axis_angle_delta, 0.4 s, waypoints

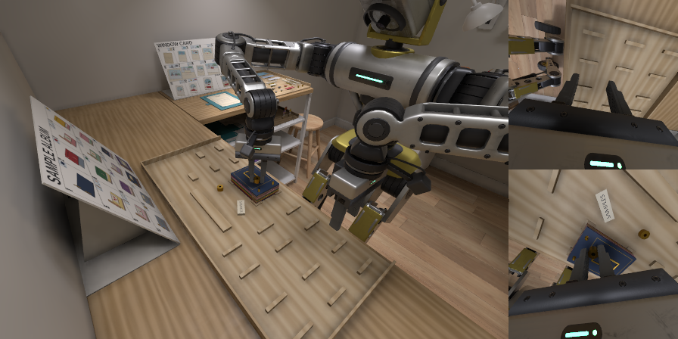R 412 -71 73, 0 0 -100, 74 -67 0, 18. L 376 176 116, 0 0 -100, 100 2 0, 50. Base. Camera 726 324 472, -49 -64 -59, -80 60 2

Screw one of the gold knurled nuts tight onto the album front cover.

right position: -3.7 2.7 -0.1; rotation: -0.01 0.02 1.00 11.5; gripper: 1.0
left position: 0.0 -0.1 0.0; rotation: 0.64 0.34 0.69 0.1
base: 0.0 0.0 0.0
